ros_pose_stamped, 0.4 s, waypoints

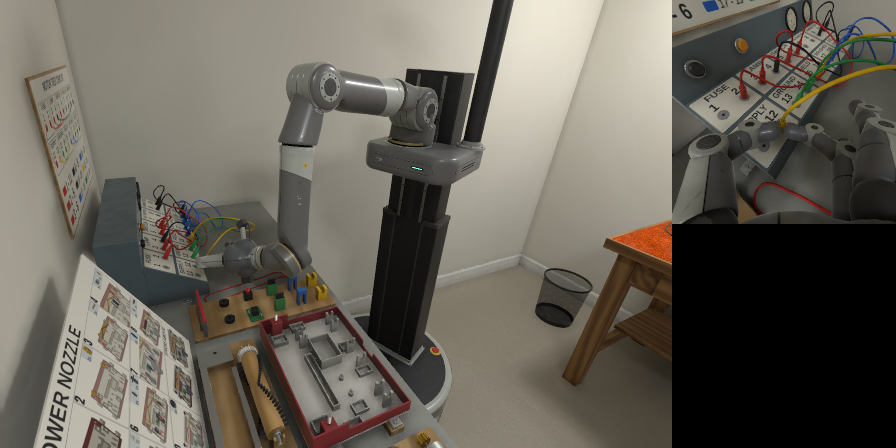R 610 -285 80, 25 -92 -30, -94 -15 -31, 3, tips 0 -17 159, 30 93 177, 0 10 162, -30 94 176. Base. Camera 1078 494 609, -73 -54 -43, -62 79 6
pose: {position: {x: 0.6095, y: -0.2851, z: 0.0802}, orientation: {x: 0.550, y: -0.590, z: 0.522, w: 0.277}}
gripper: {position: 0.0035}
thumb: {thumb_x: 0.0000, thumb_y: -0.0165, thumb_z: 0.1591}
index: {index_x: 0.0303, index_y: 0.0931, index_z: 0.1770}
middle: {middle_x: 0.0000, middle_y: 0.0103, middle_z: 0.1616}
ring: {ring_x: -0.0303, ring_y: 0.0937, ring_z: 0.1764}
base: {forward: 0.0000, left: 0.0000, turn_left: 0.000}

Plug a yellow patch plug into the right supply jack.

pose: {position: {x: 0.6098, y: -0.2982, z: 0.0865}, orientation: {x: 0.551, y: -0.590, z: 0.521, w: 0.277}}
gripper: {position: 0.0000}
thumb: {thumb_x: 0.0000, thumb_y: -0.0085, thumb_z: 0.1543}
index: {index_x: 0.0303, index_y: 0.0932, index_z: 0.1772}
middle: {middle_x: 0.0000, middle_y: -0.0028, middle_z: 0.1542}
ring: {ring_x: -0.0303, ring_y: 0.0941, ring_z: 0.1762}
